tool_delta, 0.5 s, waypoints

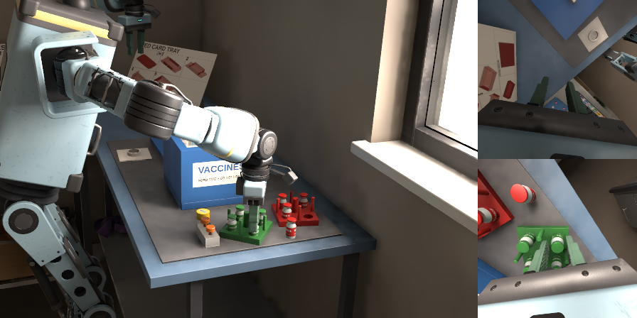R 56 662 1287, 0 100 -1, -11 -1 -99, 34. L -343 396 2035, 0 100 0, -62 0 -79, 34. Base. Camera 715, 1 36 93, 100 -3 0

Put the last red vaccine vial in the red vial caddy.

R516494451500500518500 L501500500500499500500 B500500500
